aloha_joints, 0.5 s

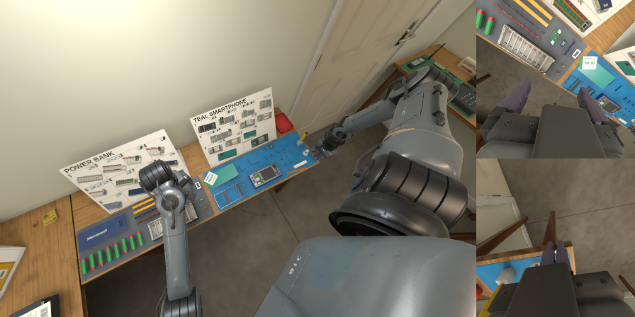R joints -8 84 -70 79 -12 5 -158, 98 -645 11, 0 0 -100, -90 43 0, 8. L joints 24 -8 -41 90 25 -115 18, 462 -30 241, 0 0 -100, 0 -100 0, 94. Torso joints 593. Base. Head -52 66. Camera 197 -47 901, 25 -32 -91, -79 -62 0
[0.417, -0.135, -0.716, 1.562, 0.428, -2.000, 0.316, 1.00, -0.136, 1.474, -1.220, 1.384, -0.217, 0.088, -2.752, 0.09, 0.593, 0.000, 0.000, 0.000, -0.906, 1.152]

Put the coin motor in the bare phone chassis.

[0.417, -0.135, -0.716, 1.562, 0.428, -2.000, 0.315, 1.00, -0.149, 1.539, -1.217, 1.475, -0.204, 0.060, -2.622, 0.07, 0.593, 0.000, 0.000, 0.000, -0.905, 1.152]
